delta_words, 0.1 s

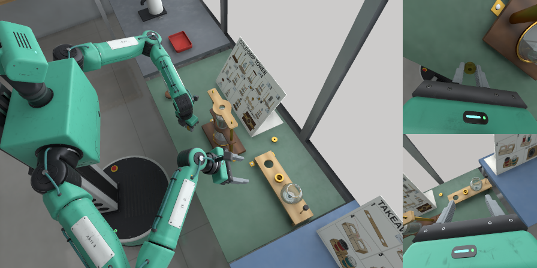R 69 867 344, 76 65 8, 11 -1 -99, 74. L -156 1155 696, 1 100 0, 74 -1 -67, 27. Base. Camera 1215, -7 87 49, 100 8 0

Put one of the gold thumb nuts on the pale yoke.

R right 0 L right 1 up 22 ccw 3 close 9 B500500500
